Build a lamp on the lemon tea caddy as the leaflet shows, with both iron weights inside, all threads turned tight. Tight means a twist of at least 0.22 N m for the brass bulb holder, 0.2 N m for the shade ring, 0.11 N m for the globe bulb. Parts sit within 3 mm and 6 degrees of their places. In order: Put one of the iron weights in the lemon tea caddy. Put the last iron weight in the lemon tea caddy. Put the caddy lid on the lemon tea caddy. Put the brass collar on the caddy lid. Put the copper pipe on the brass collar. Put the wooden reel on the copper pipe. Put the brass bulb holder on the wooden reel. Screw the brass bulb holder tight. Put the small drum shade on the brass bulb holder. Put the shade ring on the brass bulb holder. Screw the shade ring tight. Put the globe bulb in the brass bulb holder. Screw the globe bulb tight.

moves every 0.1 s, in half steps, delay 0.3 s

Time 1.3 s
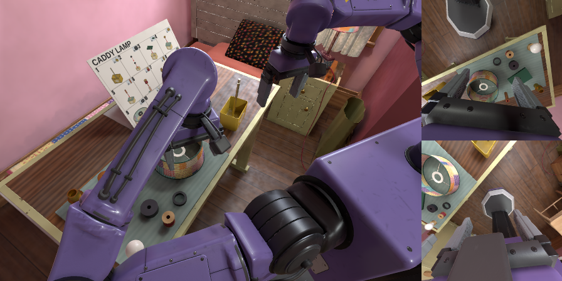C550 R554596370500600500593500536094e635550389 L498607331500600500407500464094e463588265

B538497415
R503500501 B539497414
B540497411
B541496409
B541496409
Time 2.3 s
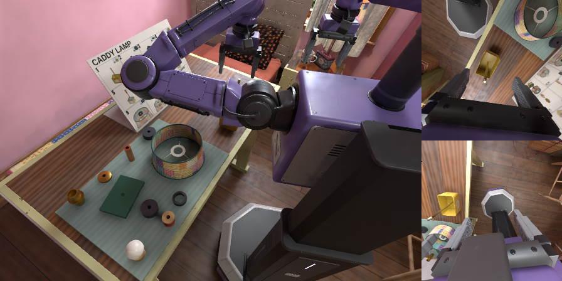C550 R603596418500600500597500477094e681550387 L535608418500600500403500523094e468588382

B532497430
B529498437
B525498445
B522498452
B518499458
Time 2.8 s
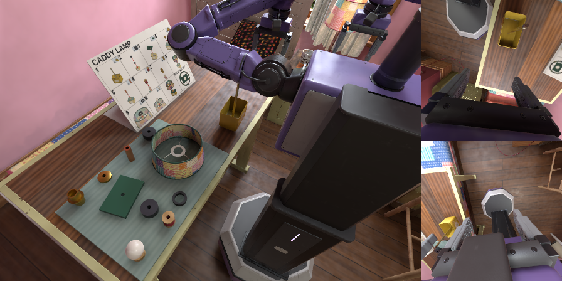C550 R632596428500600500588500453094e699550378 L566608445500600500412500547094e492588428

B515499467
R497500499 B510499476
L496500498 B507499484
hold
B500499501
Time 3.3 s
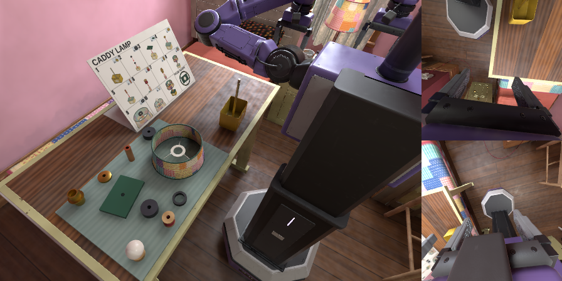C550 R647596431500600500581500442094e707550372 L584608456500600500419500558094e508588449

L497498499 B499499508
B500499515
B500499522
R499500503 L500500500 B500499530
B500499537
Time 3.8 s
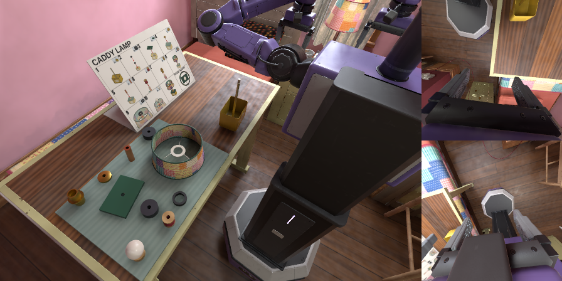C550 R646596431500600500582500442094e707550374 L583607456500600500418500558094e508588449

L496500498 B500499543
B500499550
B500499555
B501499561
B501499566
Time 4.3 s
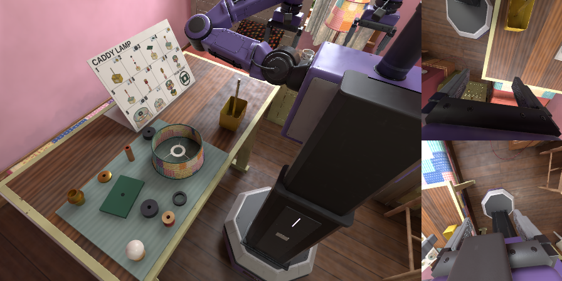C550 R635596436500600500589500454094e703550387 L569607453500600500411500546094e496589435

B500499571
B500499575
B500499579
R499500498 L499500498 B501499582
B501499586
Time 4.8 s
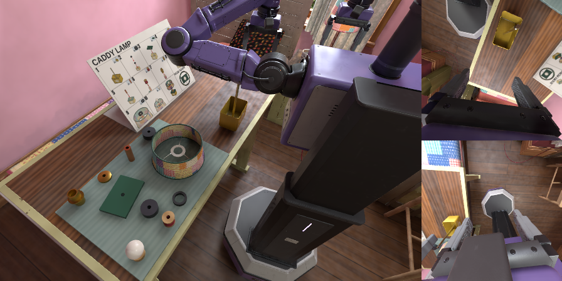C550 R615596441500600500597500475094e692550409 L547607442500600500403500525094e480589408

B501499588
B501499591
B501499592
B501499593
B501499593
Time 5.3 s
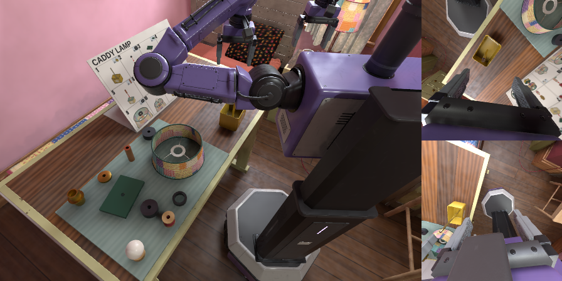C550 R588596441500600500600500505094e672550432 L523608421500600500400500495094e469589368

B501499593
B501499593
B501499592
B501498590
B502498588
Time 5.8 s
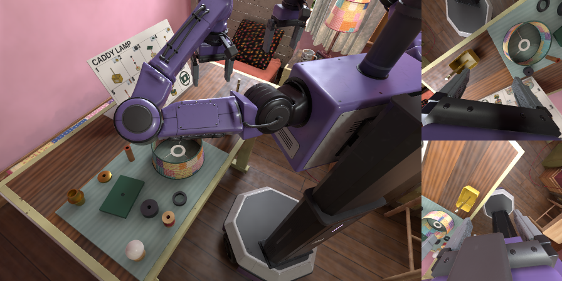C550 R561596431500600500593500536094e643550449 L506608392500600500407500464094e471589325

B502498585
B502498582
B501498580
B501498575
B501498570
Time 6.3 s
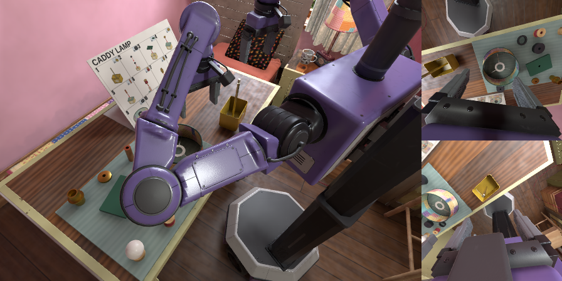C550 R540596415500600500578500562094e612550456 L498608361500600500422500438094e485589286

B502498564
B502498560
B502498555
B502498550
B502497543
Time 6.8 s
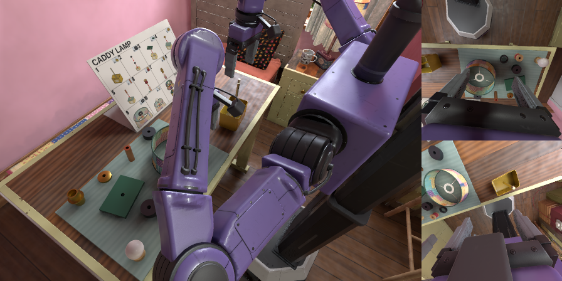C550 R527596397500600500561500579094e587550455 L500608335500600500439500421094e504589260

L501498502 B501497537
B501497530
R501498502 B501497523
L501500502 B501497516
R500500504 L499500503 B500497510
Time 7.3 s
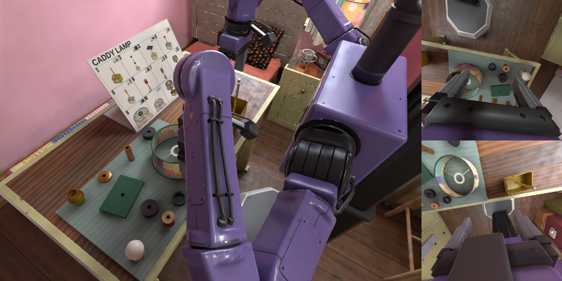C550 R521596386500600500549500587094e572550452 L503607320500600500451500413094e518589246

hold
hold
hold
R500500500
hold
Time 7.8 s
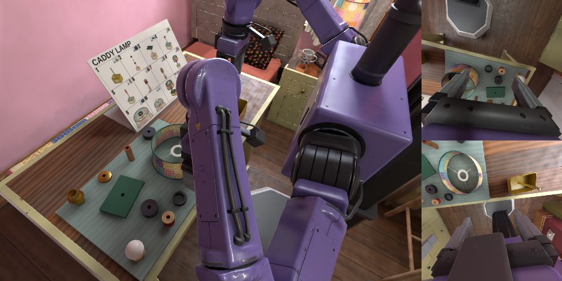C550 R520596383500600500546500589094e569550451 L504607317500600500454500411094e522589244

L500500500
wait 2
R526486507 L493498516501500502500 B500500500
R553470514 L483496537504502507496
R590450524 L464498570507504515500e476432522
R617438533 L443502597512506523492
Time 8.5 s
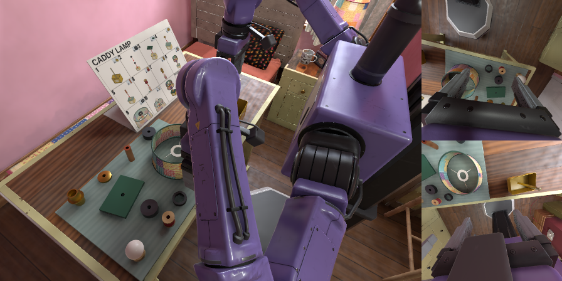C550 R520596384500600500546500589094e569549451 L504607317500600500454500411094e521588244

R637434537 L417516609519508533500
R645436539 L394532602525512543495
R649442538 L383554566530512547500
R651448537 L381572525531512549496
R655454537 L390588479529512543500
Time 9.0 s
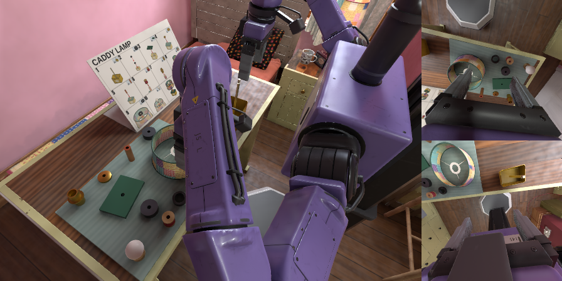C550 R540586389499600500546501589094e584546461 L494608333488599506451500413080e515575250

R655462537 L403598447527510540500
R657470539 L421606427523508533500
R649478538 L437614419518506529497
R612488529 L453622421512504523500
L465622432508502516500
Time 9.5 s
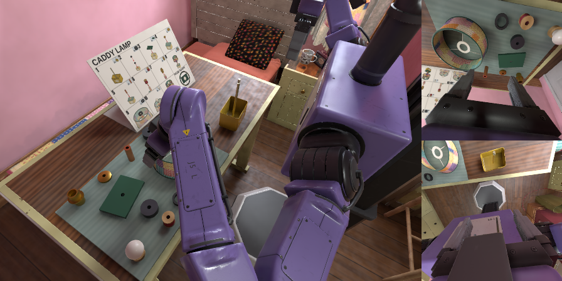C550 R571576397499600499546501589094e605547471 L471625334461588527444501417076e525596242

L478592454
R503500501 L488554474503500505500
hold
hold
hold
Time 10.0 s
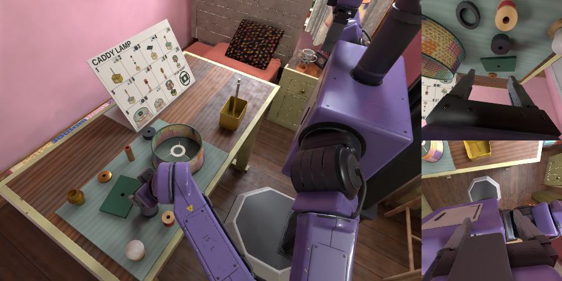C550 R588574401499600500546501589094e614550475 L463647321451580535442500419073e543613238

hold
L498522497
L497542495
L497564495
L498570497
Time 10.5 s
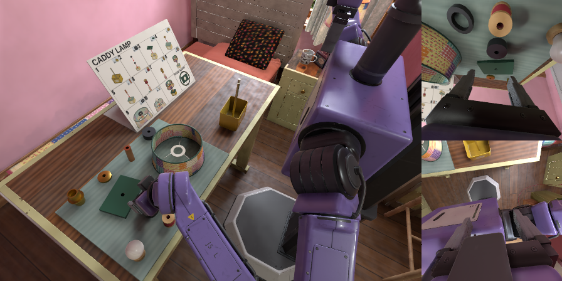C550 R588574401500600500546500589094e614550475 L463648321451579535442500419073e545614238

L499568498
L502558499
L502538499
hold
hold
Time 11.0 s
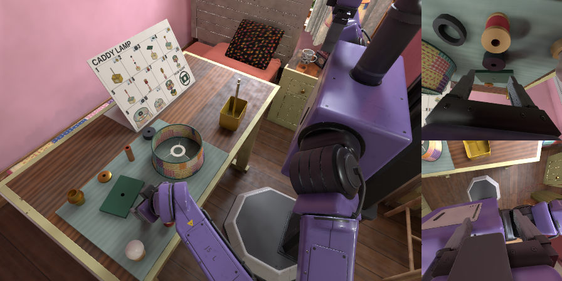C550 R588574401500600500546500589094e614550475 L462660320451579535442500419073e545615238

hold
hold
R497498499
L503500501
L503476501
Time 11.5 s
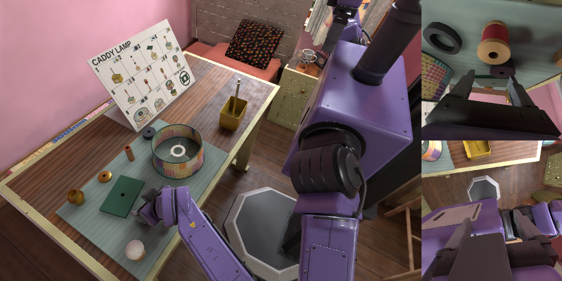C550 R588574401500600500546500589094e614550475 L462662320449579535441498419073e546615238

L501456497501500494496
L496442493
L492452484502500499490
L488470474
L489486471
L492496479
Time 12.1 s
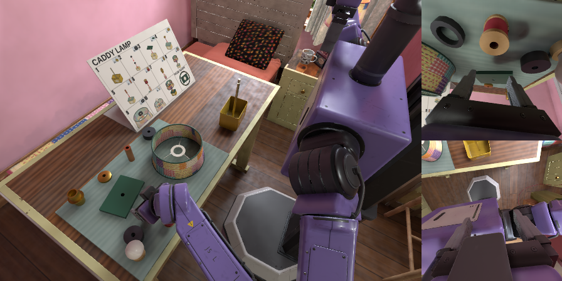C550 R588574401500600500546500589094e614550475 L462656319451580535441500419063e546614238

hold
hold
hold
hold
L497496502500516500500e497504502
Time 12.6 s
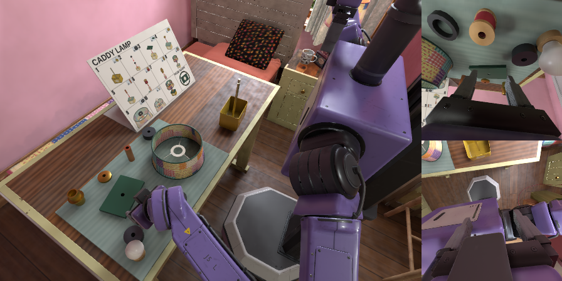C550 R588574401500600500546500589094e614550475 L460653315451579536442500419063e548615238

L495490503500534500500
L490486504498558501500
L492484503500574500500e471486502
L492484503500586500500e455482504
L494482501500592500500e443476507
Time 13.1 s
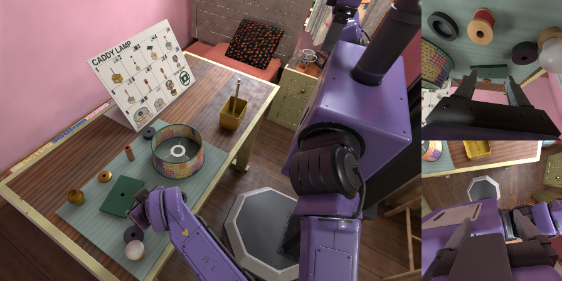C550 R588574401500600500546500589094e614550475 L460653315455579541434500425063e547615238

L496484498500594500500e431464510
L500486496500594500500e423450513
L500488493502594499500
L501488490502594499500
L501488487500592500500
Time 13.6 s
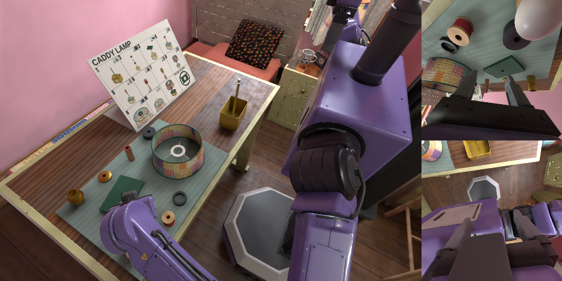C550 R588573401500600500546500589094e614549475 L458650316486580559403500477063e536609239

L501488483500592500500
L502488480500592500500
L502490480500592500500
L503492479502592499500
L503494479502594499500
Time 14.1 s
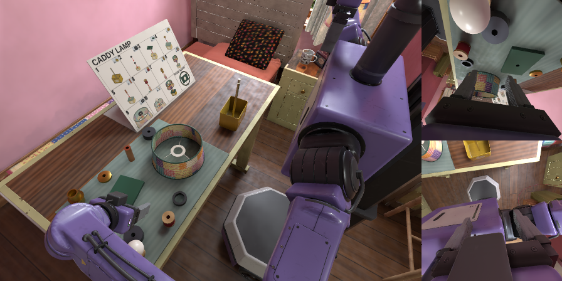C550 R588574401500600500546500589094e614549475 L459648313525580555409500542063e517587247

L503496475502594499500
L502498473500594500500
L501500471500592500500e459490563
L500502469500592500500e467498554
L500504467500592500500
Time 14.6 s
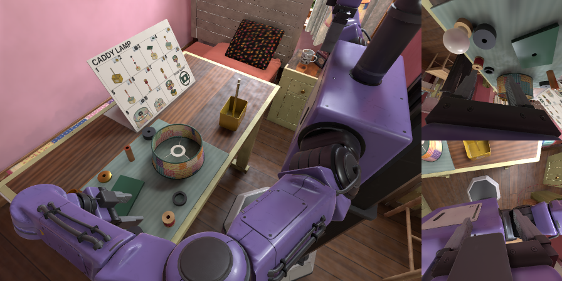C550 R588574401500600500546500589094e614549475 L459646308554579528454500589063e502575264

L498508466500592500500
L498514466500592500500
L499522468498588501500
L499532472498572501500
L499536479498554501500
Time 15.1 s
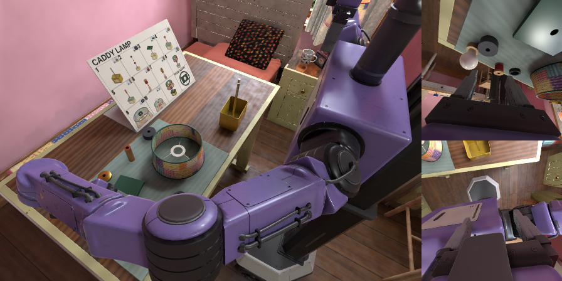C550 R588574401500600500546500589094e614550474 L459647302560579490518499598063e497575273

L500530488500530500500
hold
hold
hold
L500500500500500500500
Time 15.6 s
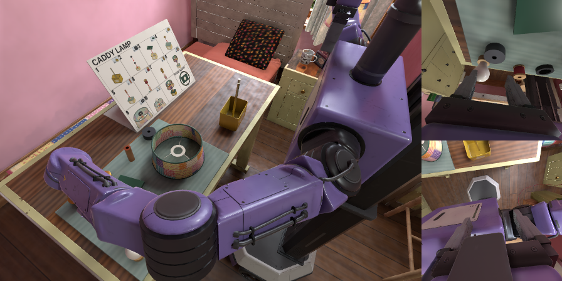C550 R588574401500600500546500589094e614550474 L459653297550579465558500582063e496577273

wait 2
L500522500
L502544499
L502560499
L500558500
L501540502
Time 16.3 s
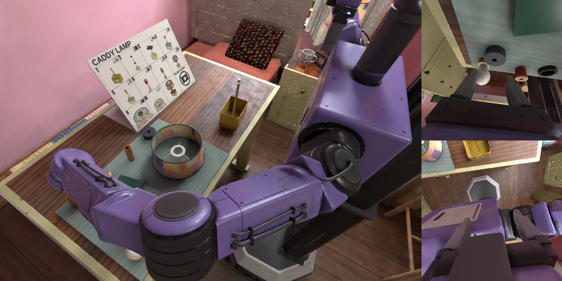C550 R588574401500600500546500589094e614550475 L459656297550579465558500581063e495579274

L501522502
hold
hold
hold
hold
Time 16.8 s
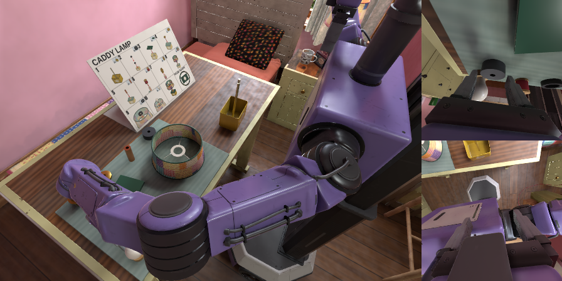C550 R588574401500600500546500589094e614550475 L459664297550579465558500581063e494582275

hold
L500498500500500500477
hold
L500500500
hold
L500486500
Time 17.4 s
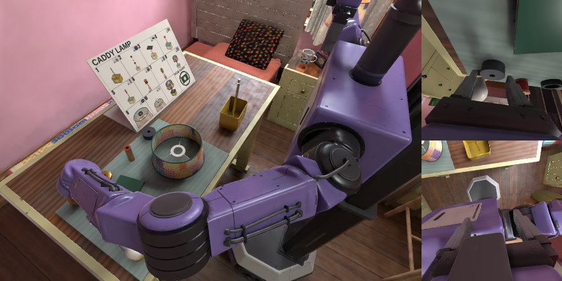C550 R588574401500600500546500589094e614550475 L459664297550579465558500581051e494582275

L499464503e505488492
L499432522e505474497
L500404552
L504388585500498500500
L507388613500496500500
L514398631
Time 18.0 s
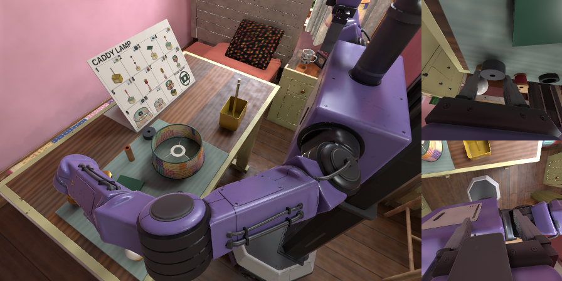C550 R588573401500600500546500589094e614549475 L459656299550580465558500581052e495579275

L522408640500496500500
L528416643500496500500
L537420645500494500500
L545426647e503456595
L550430648500494500500e507462595
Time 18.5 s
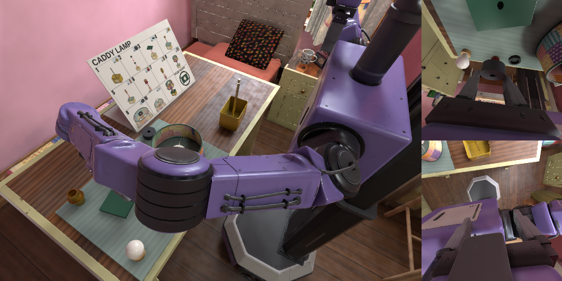C550 R588574401500600500546500589094e614549474 L462636325550580466556500583052e493566289

L558434645500494500500
L564438644500494500500
L571440642500494500500
L578444640
L586448637502494499500
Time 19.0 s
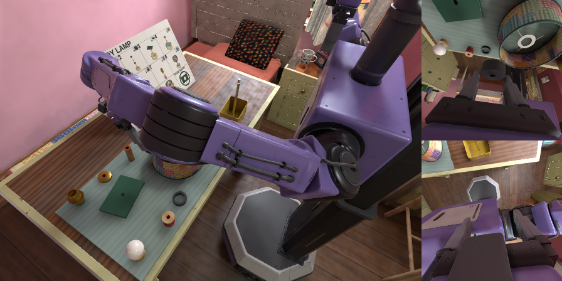C550 R588574401500600500546500589094e614549474 L472622354551580468553500585052e495558308

L591450634502494499500
L598452630502494499500
L603456627500494500500
L612460621500494500500
L617464618500494500500
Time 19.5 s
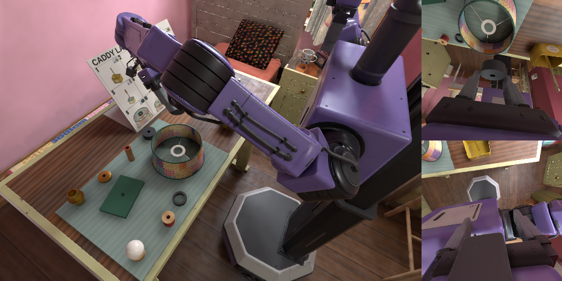C550 R588574401500600500546500589094e614549474 L489611382552580470550500587052e502553327

L624470611502494499500
L628476606502494499500
L634484600502494499500
L637494591500494500500
L623510576
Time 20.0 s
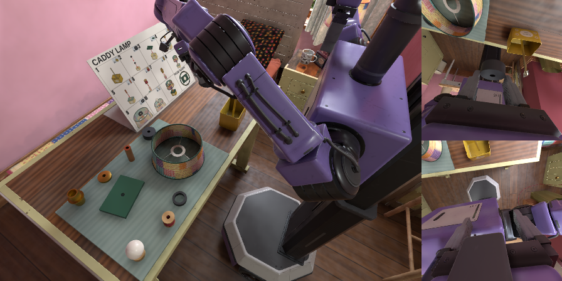C550 R588574401500600500546500589094e614549474 L512605405553580472547500588052e512551342

L598528554
L562532532502498499500
L530522514
hold
hold
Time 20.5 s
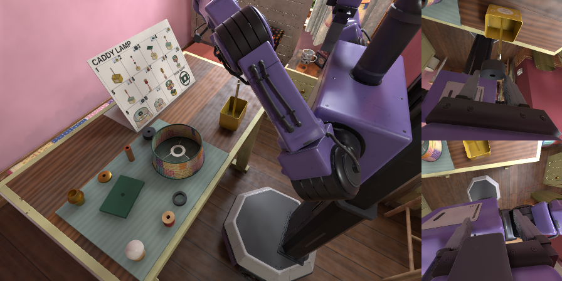C550 R588574401500600500546500589094e614549474 L535607420554580473545501589052e520552353

hold
hold
L502502499
L503506498
L505510497500498500500
L505510497
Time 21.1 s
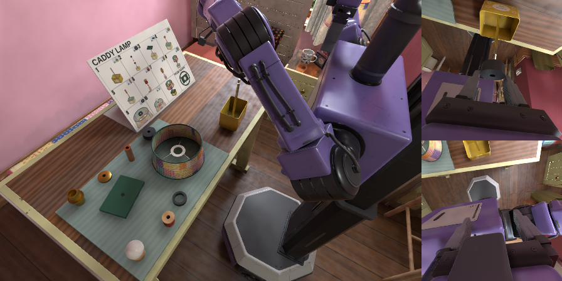C550 R588574401500600500546500589094e614550475 L536609420554580474544500590052e521552353

L503512498
L503512498
L502512499
L502512499
L500512500
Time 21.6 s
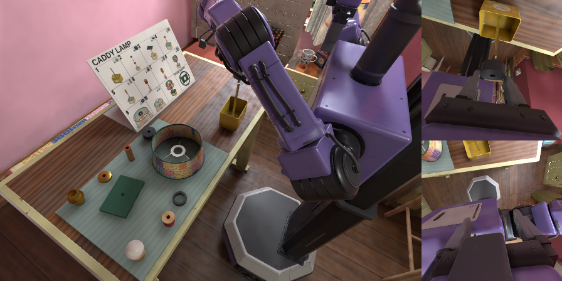C550 R588574401500600500546500589094e614550475 L537611420554580474543500590052e520552353

L500512500
L500512500
L499514498
L499512498
hold
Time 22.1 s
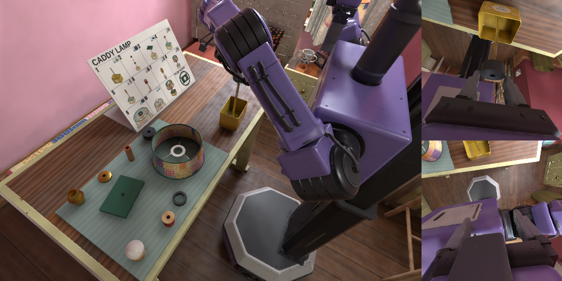C550 R588574401500600500546500589094e614550475 L537614420555580474543500590052e520553353

hold
hold
L502518499
L502540499
L502568499
L500582500e482538513
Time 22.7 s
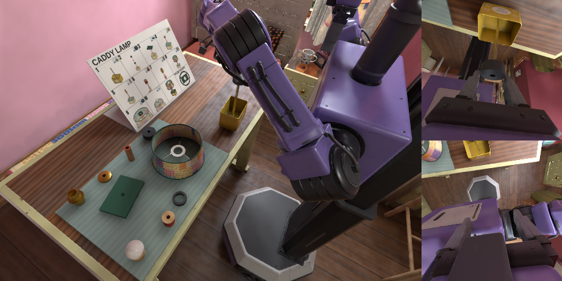C550 R588574401500600500546500589094e614550475 L537616420554580474543500590052e520553353

L500590500e476548510
L500592500
L499594498
L500594500500500500500e482556513
L500594500e481562512
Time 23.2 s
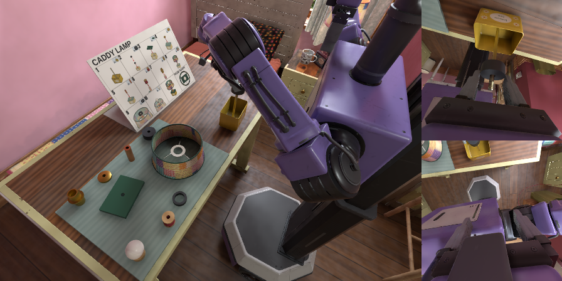C550 R588574401500600500546500589094e614550474 L537631420555580474543500590052e516561356

L500592500
L499588498
L499580498e487558506
L502564499e487552501
L502546499e490538499
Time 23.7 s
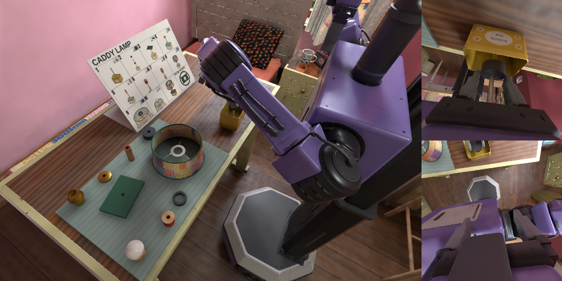C550 R588574401500600500546500589094e614550474 L537650420555579473544500590052e513573359

L500526500
hold
hold
hold
L500500500500500500511
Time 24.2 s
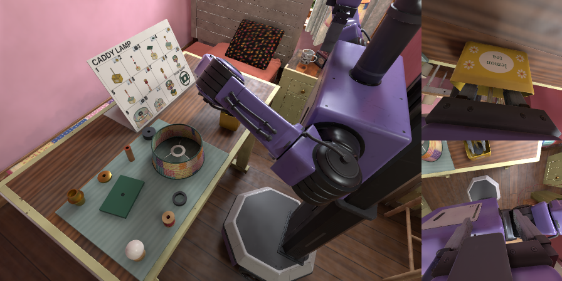C550 R588574401500600500546500589094e614549475 L537662420555579474543500590052e512581359

hold
hold
hold
L500494500
L498468501
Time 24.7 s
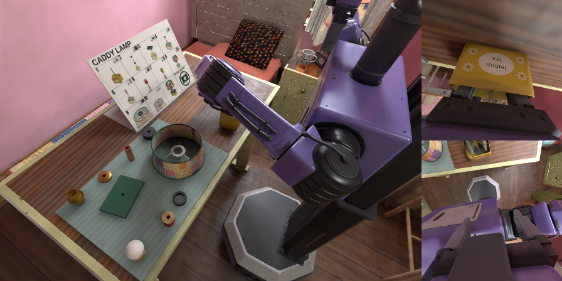C550 R588574401500600500546500589094e614549475 L537662420555579474543500590063e512581359

L496432500
L492390503
L490358504
L487338506
L489332505
L486340504
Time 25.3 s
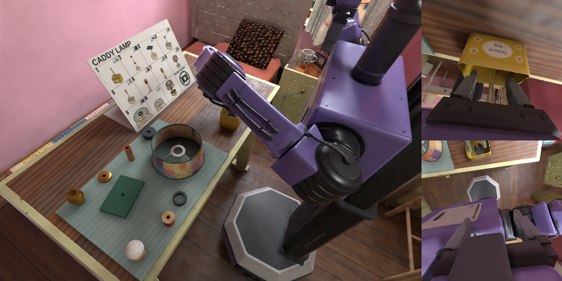C550 R588574401500600500546500589094e614550475 L536647420554580474543500590063e512572357

L481356500499496498500
L450390489499480498500
L415424473499462498503
L376466460499446498500
L354498452499438498500
